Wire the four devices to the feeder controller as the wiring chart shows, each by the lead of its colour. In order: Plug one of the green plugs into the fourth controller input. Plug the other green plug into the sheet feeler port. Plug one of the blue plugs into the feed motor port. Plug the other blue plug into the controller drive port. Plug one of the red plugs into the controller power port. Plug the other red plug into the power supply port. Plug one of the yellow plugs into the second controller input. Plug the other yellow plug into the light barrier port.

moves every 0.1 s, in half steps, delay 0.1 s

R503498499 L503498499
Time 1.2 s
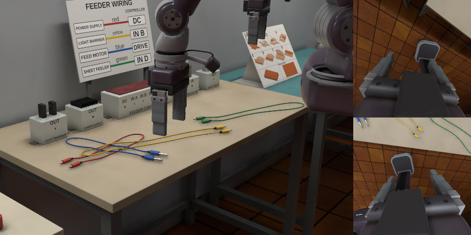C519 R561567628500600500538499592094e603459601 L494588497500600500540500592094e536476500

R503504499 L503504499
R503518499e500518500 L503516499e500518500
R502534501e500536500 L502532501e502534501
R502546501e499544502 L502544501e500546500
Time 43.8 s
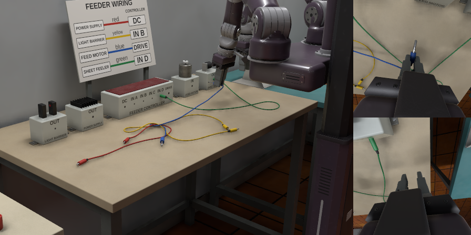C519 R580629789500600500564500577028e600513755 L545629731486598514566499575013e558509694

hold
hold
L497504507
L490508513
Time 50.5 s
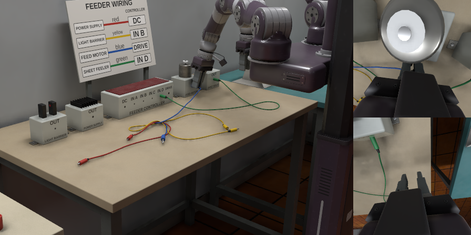C519 R580629789500600500564500577028e600513755 L524639758476597500564516575013e551542704

L500498500
L503496497
L504496495
L504496495
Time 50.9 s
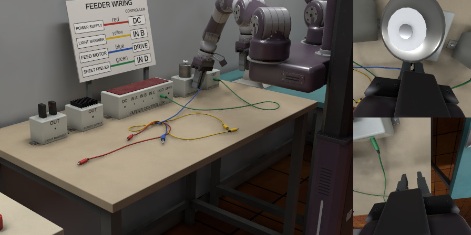C519 R580629789500600500564500577028e600513755 L524639758475597501564515575013e552540704

hold
hold
hold
L504496495500500500517
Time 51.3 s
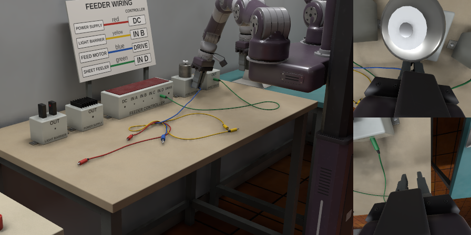C519 R580629789500600500564500577028e600513755 L524640758475597502564515575013e552540704

hold
hold
hold
hold
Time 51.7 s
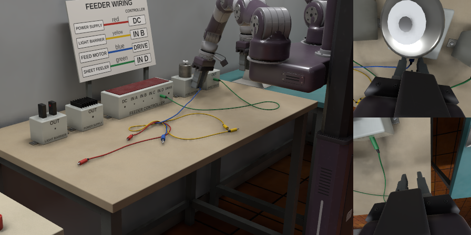C519 R580629789500600500564500577028e600513755 L524639758475597501565516575030e552540704

hold
hold
L502494496
L503484497
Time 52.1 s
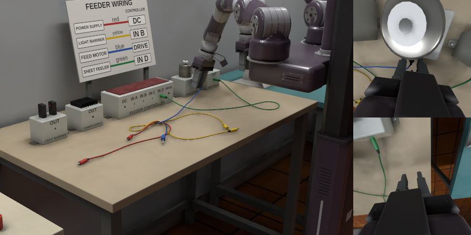C519 R580629789500600500564500577028e600513755 L524639758475597501564516575030e552540704

L506472492
L512460479
L516454459
L518462429500500500500
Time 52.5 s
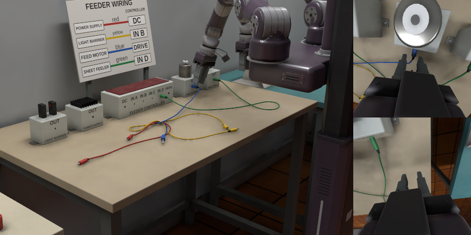C519 R580629789500600500564500577028e600513755 L527630752475597502565515575030e553529702

L508474409
L485486401497498503500
L466494399496494505500
L460496399496492505500
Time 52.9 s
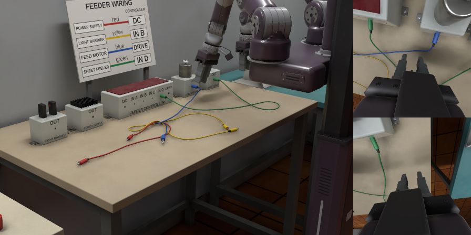C519 R580629789500600500564500577028e600513755 L524628734473596501563517576030e551515696

L457496400498490505500
L456496402499488508500
L456498402502486510500
L456498402506486507500
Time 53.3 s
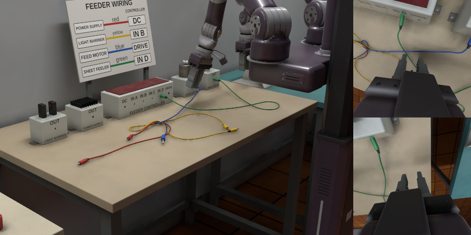C519 R580629789500600500564500577028e600513755 L514628713468595499555520581030e544509689

L457496404508486501500
L459496405510486498500
L460498408511484494500
L460498408512480492500
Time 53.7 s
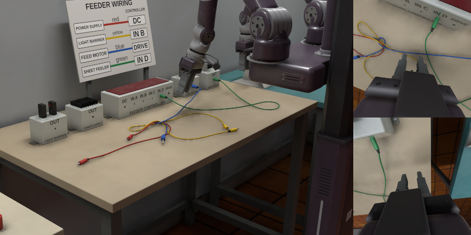C519 R580629789500600500564500577028e600513755 L503627690471596503545511589030e533505676

L460498408513476490500
L460496408515474491500
L459496410512472492500
L458496409511470494500
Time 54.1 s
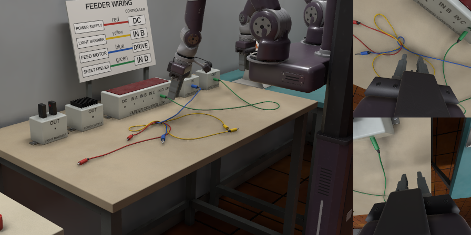C519 R580629789500600500564500577028e600513755 L495626673476597508529500596030e526505657

L453494409511464496500
L453494409506456496500
L455496410504450491500
L456498412502446481500
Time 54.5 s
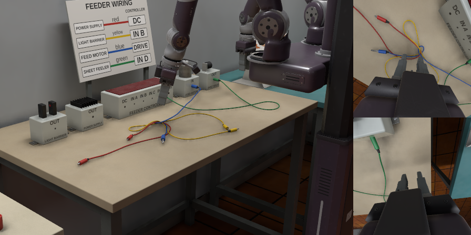C519 R580629789500600500564500577028e600513755 L484625653479598507498492600030e520504642

L461498415498446475500
Re500500500 L466502410496446470500e442508452
L470508416493448471500
L480502423490456478500
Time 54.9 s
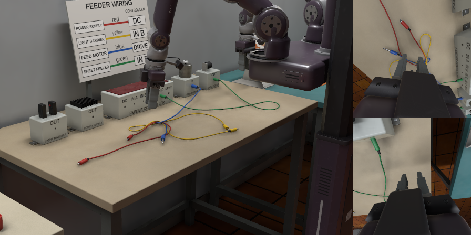C519 R580629789500600500564500577028e600513755 L476625635497600501459498591030e508504633

L488494459495474491500
L498498490
hold
hold
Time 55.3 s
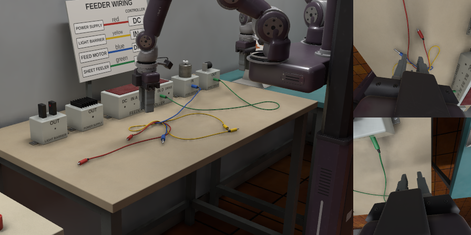C519 R580629789500600500564500577028e600513755 L475625633500600500453500588030e507505631

hold
hold
hold
hold
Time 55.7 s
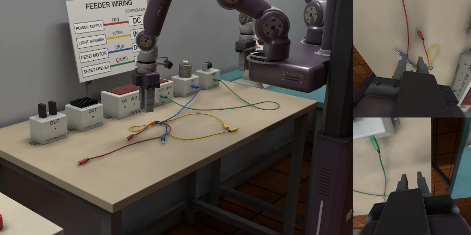C519 R580629789500600500564500577028e600513755 L475625633499600500453500588030e507505631

L502498501
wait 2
L504502500500494500500
L507504499500488500500
L512508497500480500500
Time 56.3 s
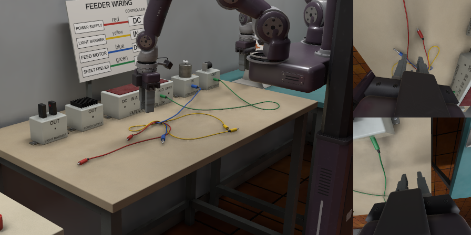C519 R580629789500600500564500577028e600513755 L476626633500600500448500585030e507506631

L518512495500470500500
L523518493500460500500
L528524491500452500500
L531526490500446500500
